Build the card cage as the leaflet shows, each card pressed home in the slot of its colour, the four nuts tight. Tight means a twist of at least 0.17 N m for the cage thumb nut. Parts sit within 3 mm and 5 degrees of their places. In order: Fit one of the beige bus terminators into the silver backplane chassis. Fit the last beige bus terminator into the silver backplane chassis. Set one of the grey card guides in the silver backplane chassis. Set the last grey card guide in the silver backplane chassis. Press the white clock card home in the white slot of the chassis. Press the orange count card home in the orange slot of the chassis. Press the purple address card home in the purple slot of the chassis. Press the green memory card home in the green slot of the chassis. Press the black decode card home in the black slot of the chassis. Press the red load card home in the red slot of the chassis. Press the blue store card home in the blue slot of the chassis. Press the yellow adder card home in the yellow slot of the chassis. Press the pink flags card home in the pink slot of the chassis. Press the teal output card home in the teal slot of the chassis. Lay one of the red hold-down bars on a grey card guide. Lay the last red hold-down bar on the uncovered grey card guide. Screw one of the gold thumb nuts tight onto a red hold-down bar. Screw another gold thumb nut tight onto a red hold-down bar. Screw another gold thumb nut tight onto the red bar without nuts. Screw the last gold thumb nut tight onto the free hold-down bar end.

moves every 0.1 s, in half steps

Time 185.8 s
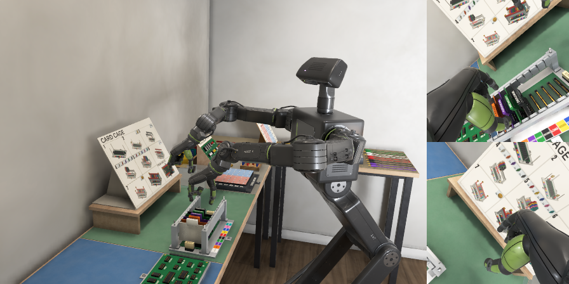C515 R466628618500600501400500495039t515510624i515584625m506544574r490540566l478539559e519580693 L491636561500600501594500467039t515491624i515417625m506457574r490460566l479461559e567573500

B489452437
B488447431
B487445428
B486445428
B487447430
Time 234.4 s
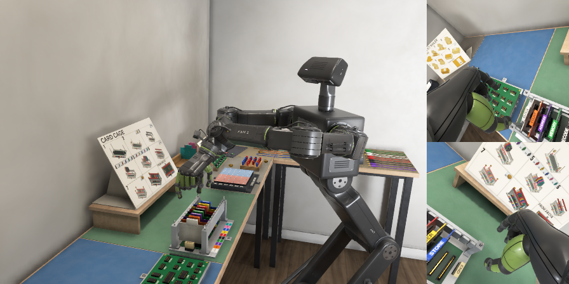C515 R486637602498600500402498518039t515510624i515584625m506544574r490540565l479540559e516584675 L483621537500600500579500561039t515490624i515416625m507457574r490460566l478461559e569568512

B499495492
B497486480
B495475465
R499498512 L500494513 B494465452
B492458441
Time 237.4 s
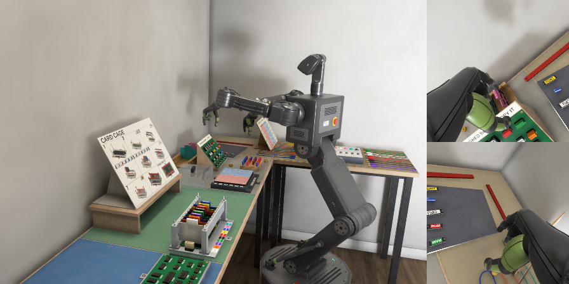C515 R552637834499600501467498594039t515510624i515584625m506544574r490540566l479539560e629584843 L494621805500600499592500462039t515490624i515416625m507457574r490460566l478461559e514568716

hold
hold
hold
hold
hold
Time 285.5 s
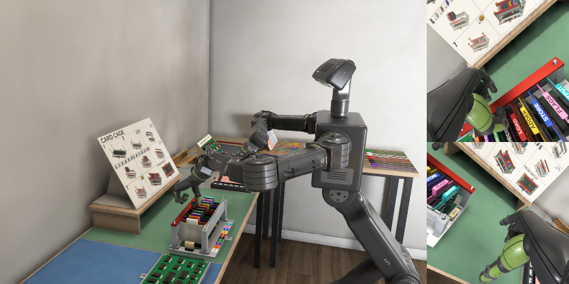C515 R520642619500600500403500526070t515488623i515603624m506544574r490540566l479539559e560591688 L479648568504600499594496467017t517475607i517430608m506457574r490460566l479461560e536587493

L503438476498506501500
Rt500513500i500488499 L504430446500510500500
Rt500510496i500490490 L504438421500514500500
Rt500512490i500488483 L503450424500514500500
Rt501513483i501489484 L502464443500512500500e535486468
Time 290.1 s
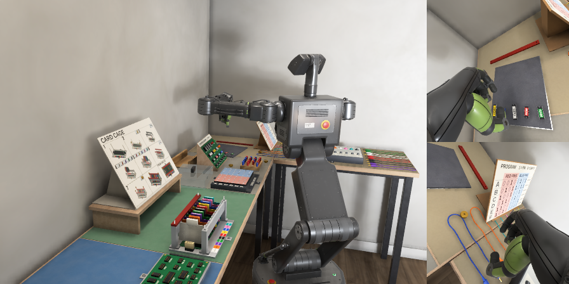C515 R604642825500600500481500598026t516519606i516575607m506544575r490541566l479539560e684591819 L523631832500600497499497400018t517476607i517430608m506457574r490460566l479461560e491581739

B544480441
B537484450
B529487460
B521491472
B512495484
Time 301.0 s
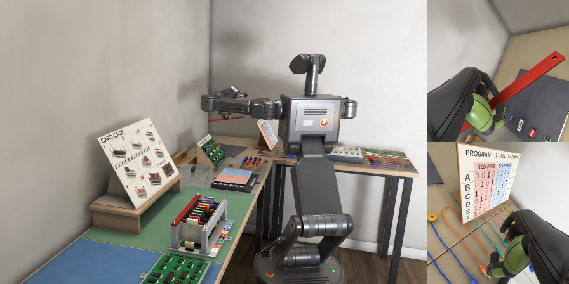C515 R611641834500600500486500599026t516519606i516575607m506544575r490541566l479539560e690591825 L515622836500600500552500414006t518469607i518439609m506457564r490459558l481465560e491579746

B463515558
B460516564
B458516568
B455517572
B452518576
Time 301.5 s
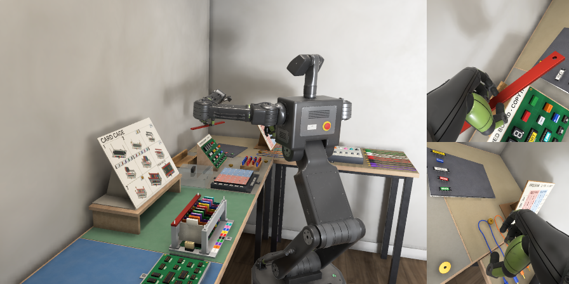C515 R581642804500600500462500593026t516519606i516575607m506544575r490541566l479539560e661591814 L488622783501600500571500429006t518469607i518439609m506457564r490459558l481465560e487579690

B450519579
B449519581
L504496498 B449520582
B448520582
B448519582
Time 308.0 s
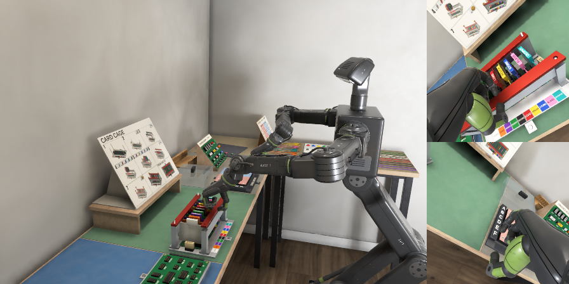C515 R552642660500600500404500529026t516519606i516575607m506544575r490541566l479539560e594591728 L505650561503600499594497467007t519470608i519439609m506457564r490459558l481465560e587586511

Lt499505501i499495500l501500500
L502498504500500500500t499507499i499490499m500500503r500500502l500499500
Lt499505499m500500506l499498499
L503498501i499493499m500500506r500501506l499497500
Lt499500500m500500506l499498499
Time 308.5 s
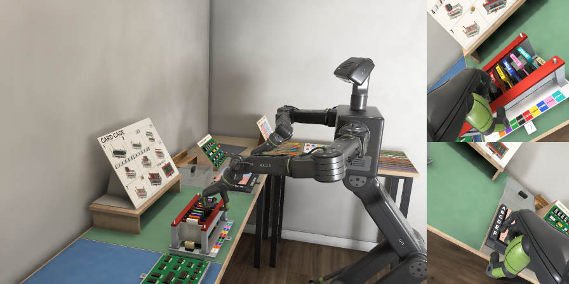C515 R552642660500600500404500529026t516519606i516575607m506544575r490541566l479539560e594591728 L505650562503600499594497467018t518476607i517429607m506457570r490460561l479463560e587586511

L503494501t499500500m500500505r500500504l500498500
L503488501r500500502l500499500
L503486501i500501500r500500502l500499500
Li500502500
hold
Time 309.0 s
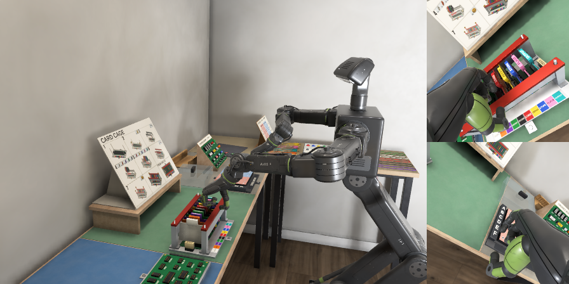C515 R552642660500600500404500529026t516519606i516575607m506544575r490541566l479539560e594591728 L505648562503600499594497467018t517476607i517429607m506457574r490460565l479461560e588585511

Lr500500501
hold
L505482506t499505500i499495500
L514454513500502500500
L524450526500504500500
L536472540500508500500t500502500
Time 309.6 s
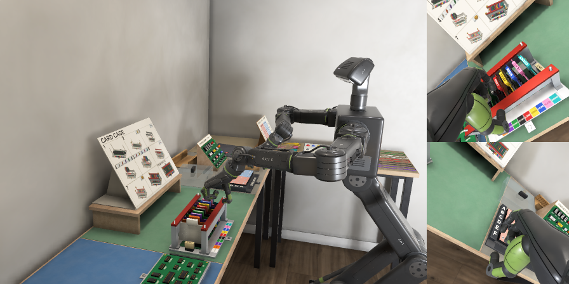C515 R552642660500600500404500529026t516519606i516575607m506544575r490541566l479539560e594591728 L507641564503600499594497466025t516481607i516425607m506457574r490460566l479461560e589584510

L534492536500508500500
L518498518
hold
hold
L503498501
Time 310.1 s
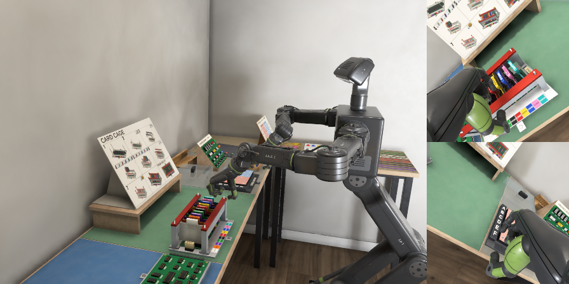C515 R552642660500600500404500529026t516519606i516575607m506544575r490541566l479539560e594591728 L511641569503600499593497462026t516481607i516425607m506457574r490460566l479461560e589584510

hold
B503496495
B508488484
B514480472
B520472461
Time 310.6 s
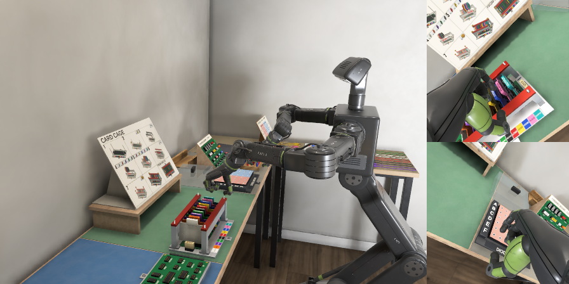C515 R552641672500600501406500534026t516519606i516575607m506544575r490541566l479539560e597591736 L506641584503600499590497457026t516481607i516425607m506457574r490460566l479461560e582584518

B524464451
B528457442
B531452435
B534448430
B535445426
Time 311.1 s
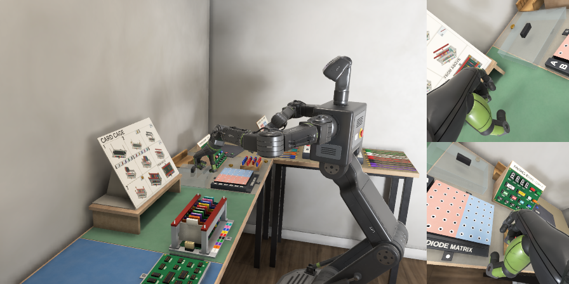C515 R558642725500600500417500556026t516519606i516575607m506544575r490541566l479539560e615591774 L492641650503600498577496437026t516481607i516425607m506457574r490460566l479461560e552584565

B536444423
B536443423
B535444425
B534447428
B532450432
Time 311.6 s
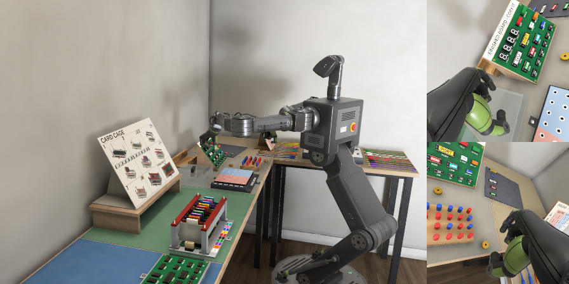C515 R582642784500600500436500577026t516519606i516575607m506544575r490541566l479539560e650591814 L498641730502600497556496417026t516481607i516425607m506457574r490460566l479461560e531584631

B529455439
B525462449
B521470458
B516477468
B510485478
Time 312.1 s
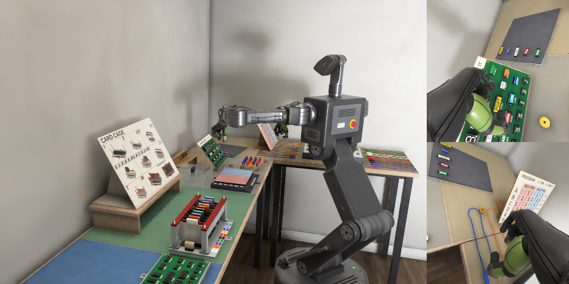C515 R603642814500600500450500586026t516519606i516575607m506544575r490541566l479539560e679591834 L512641775501600496542496409026t516481607i516425607m506457574r490460566l479461560e528584676

B504493490
hold
hold
hold
hold
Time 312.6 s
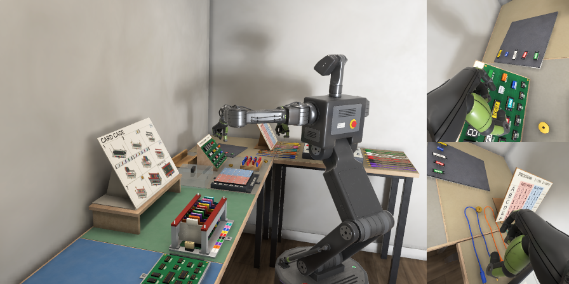C515 R604641814500600500450500587026t516519606i516575607m506544575r490541566l479539560e681591835 L512641776502600497541497409026t516481607i516425607m506457574r490460566l479461560e528584680

hold
hold
hold
hold
hold
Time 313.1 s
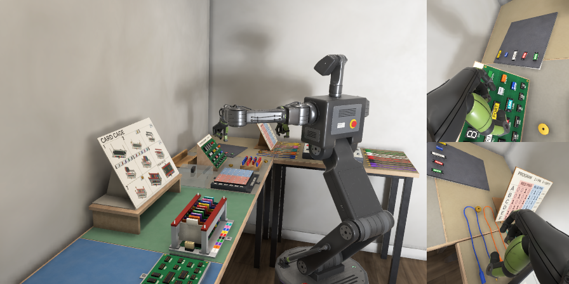C515 R604642815500600500450500587026t516519606i516575607m506544575r490541566l479539560e682591835 L512641777501600497541497409026t516481607i516425607m506457574r490460566l479461560e528584680

R485512483500494500500
R466526464500488500500
R450538447500482500500
R441544438501478502500
R438546433501476502500
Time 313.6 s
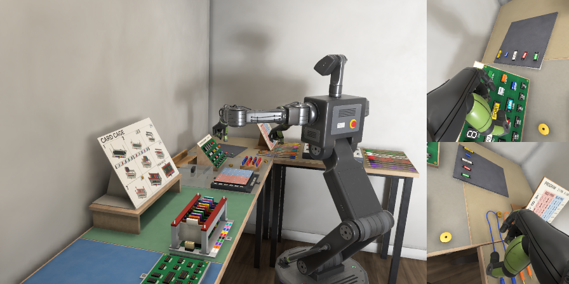C515 R592651803500600500438500578026t516519606i516575607m506544575r490541566l479539560e670595831 L512641777502600497541496409026t516481607i516425607m506457574r490460566l479461560e528584680

R439550435500476500500
R446558443498480501500
R455564451499484503500
R468558465499488503500
R482546478501492502500
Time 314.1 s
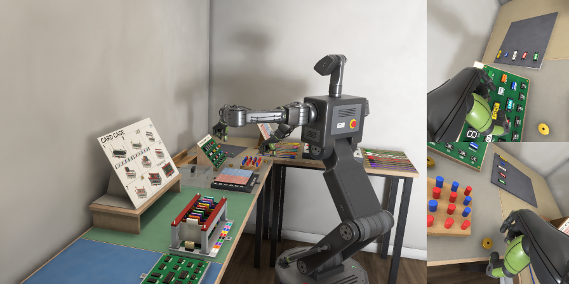C515 R579667790500600500426500568026t516519606i516575607m506544575r490541566l479539560e657604822 L512641777502600497541497409026t516481607i516425607m506457574r490460566l479461560e528584680

R493526490
hold
hold
hold
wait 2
R504498503
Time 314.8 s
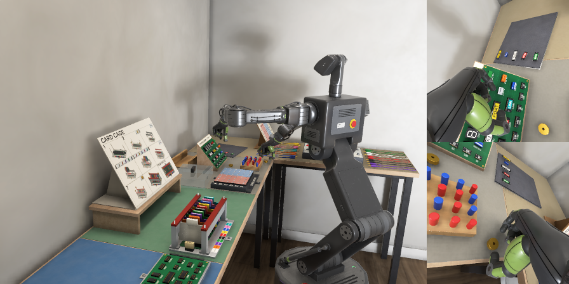C515 R578669789500600501426499567026t516519606i516575607m506544575r490541566l479539560e655606821 L512641777501600497541497409026t516481607i516425607m506457574r490460566l479461560e528584680

hold
hold
hold
R503506496497500499500t501505500i501495501
R502516495
R502520495
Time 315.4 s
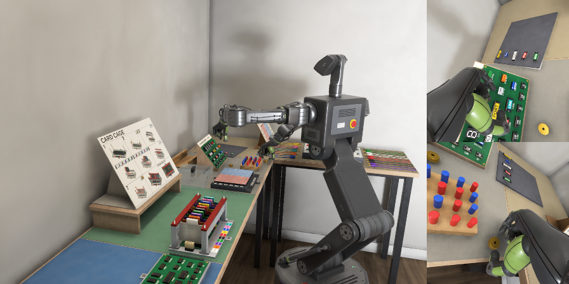C515 R578671789500600499426501567022t516521606i517573608m506544575r490541566l479539560e656607820 L512641777502600497541497409026t516481607i516425607m506457574r490460566l479461560e528584680

R501516497i500495500
R501508497i500495500e499514494
Rt500502500i500495500
Rt500503500i500495500
Rt501504500i501495500
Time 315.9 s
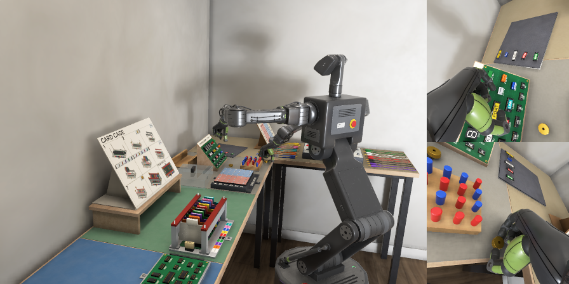C515 R578674789500600499426501567014t517525606i517565608m507544575r490541566l479539560e656609820 L512641777501600497541497409026t516481607i516425607m506457574r490460566l479461560e528584680

Rt501504500i501494500
Rt500504500i500497500
Rt500503498i501496497m500500499r500500499
Rt500508496i501491494m500500497r500500497l500500497
Rt501512494i503487492l501500497
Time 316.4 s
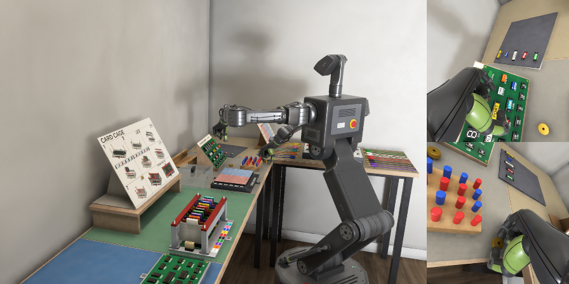C515 R578674789500600499426501567011t518528607i518563608m507544574r490541565l479539559e656609820 L512641777502600497541497409026t516481607i516425607m506457574r490460566l479461560e528584680

Rt500507496i502490495m500500497r500500497
Rt499503498i501493497m500500497r500500497l501501497
Rm500500497
R503494501m500500497r500500497 L506498503500498500500
R506468503m500500497r500500497l500500498 L528504524500488500500
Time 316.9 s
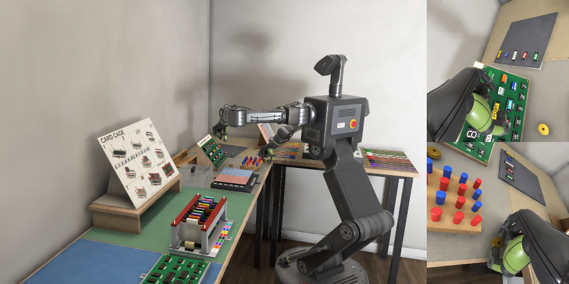C515 R578674789500600499426501567010t518528607i518563609m507544569r490541561l479540555e656609820 L513641777502600497541497409026t516481607i516425607m506457574r490460566l479461560e528584681

R511438508 L553510547501476502500
R525416523m500500497r500501497l500500498 L573514568501464502500
R543412541 L586518579503458501500
R562432558t499504497m500500497l500501498 L591520584503454501500e493510625
R575460567t500505497i502491496m500501498r499501499 L590520582503454501500e506514639
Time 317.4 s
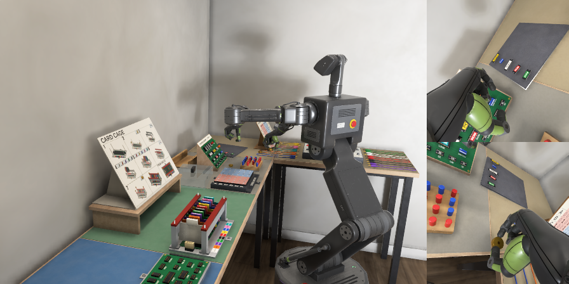C515 R587655797500600499426500567010t518528607i518563609m507544565r491541557l479540552e666597829 L531646795502600498569497427026t516481607i516425607m506457574r490460566l479461560e525587705

R581482575t500507496i502490495m500501498l500501499 L590520582503454501500e522516646
R584496576t499508496i502489494m500501499r499501499 L591522581502454499500
R584502576t499504497i501492496r500501499l500501500 L590520582501454502500
R585502578t499503497i501493496 L590520582501456502500
R585502578 L591520581501456502500e589528634
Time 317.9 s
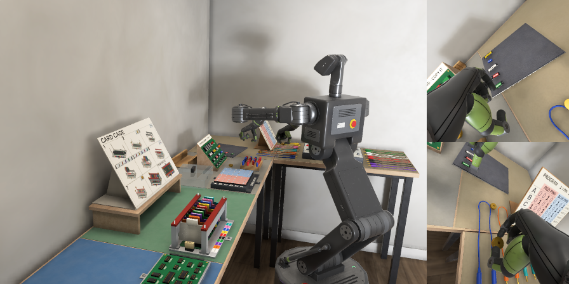C515 R609653819500600499426500567011t518528607i518563609m507545563r490543556l478542551e696593837 L555652818501600499593499463026t516481607i516425607m506457574r490460566l479461560e537593744

R582502577 L590526578501456502500e600524619
R581502575t499503498 L578546568501462502500e601532596
R578502572 L562566556500470500500
R564502559 L542568537502480499500
R544500542 L522558520503488501500
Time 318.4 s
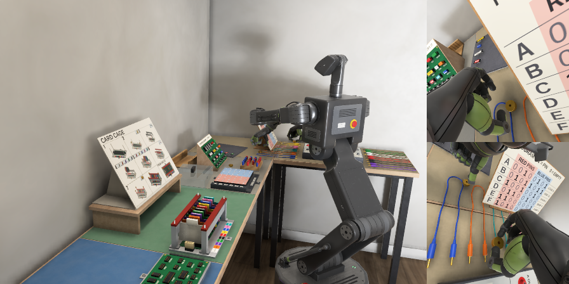C515 R631654839500600499426500567011t518528607i518563608m507545563r490543556l478542551e724590833 L574666835500600499600500494026t516481607i516425607m506457574r490460566l479461560e562603768

R522498520 L505534506
L500510500
R499498498
hold
hold
hold
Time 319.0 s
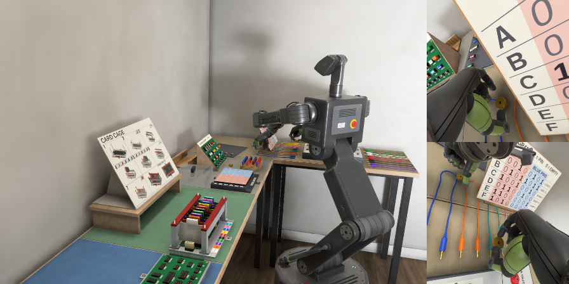C515 R634655842500600499426501567011t518528607i518563608m507545563r490543556l478542551e727589832 L575671837500600500600500496026t516481607i516425607m506457574r490460566l479461560e565606769

R498498496 L498498496
R497498495 L496498497
hold
hold
hold
L501502493t501495500i501505500
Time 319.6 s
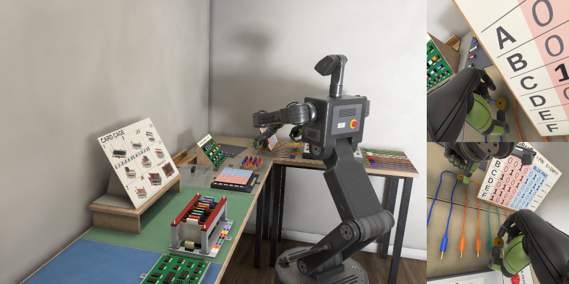C515 R634655842500600499426501567011t518528607i518563608m507545563r490543556l478542551e727589832 L575671837500600500600500496026t516481607i516425607m506457574r490460566l479461560e565606769

L503508489499498498500
L502514490
L502518495t500498500i500505501
L501516497
L499508498t500498500i500505500
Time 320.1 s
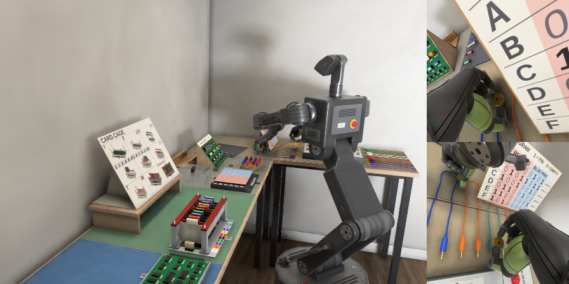C515 R634655842500600499426501567011t518528607i518563608m507545563r490543556l478542551e727589832 L575675835500600499600500497016t517476607i517433608m506457574r490460566l479461560e566608769

L499502498t500497500i501506500
Lt500497500i501506500
Lt501497500i501505500
Lt500499499i500502499
Lt501494497i501506496m500500498r500500498l500499498
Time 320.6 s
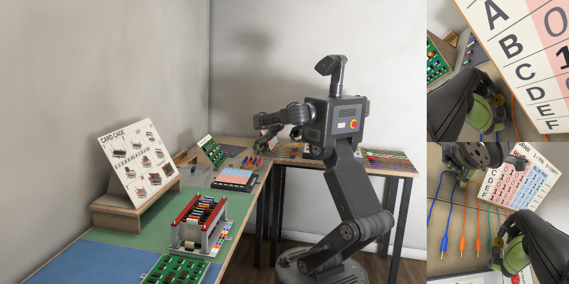C515 R634655842500600499426501567011t518528607i518563608m507545563r490543556l478542551e727589832 L575675835500600499600500497012t517474607i518437608m506457574r490460566l479461559e566608769

Lt501489495i502510494m500500497r500500497l501500497
Lt501488495i502511494m500500497l501500497
Lt500488495i502513494m500500497r500500497l501500497
Lm500500497r500500497
Li503514493m500500497l500500498
